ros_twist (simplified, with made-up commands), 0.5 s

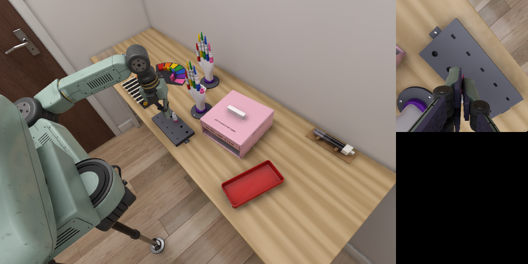R 534 234 912, 6 -6 -100, -74 66 -9, 1. Base. Camera 360 -337 1495, 28 55 -79, 78 -61 -15

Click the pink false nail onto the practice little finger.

twist: {linear: {x: 0.049, y: 0.038, z: 0.000}, angular: {x: 0.00, y: -0.02, z: -1.76}}
gripper: {position: 0.000}
cmd_vel: {linear: {x: 0.000, y: 0.000}, angular: {z: 0.000}}
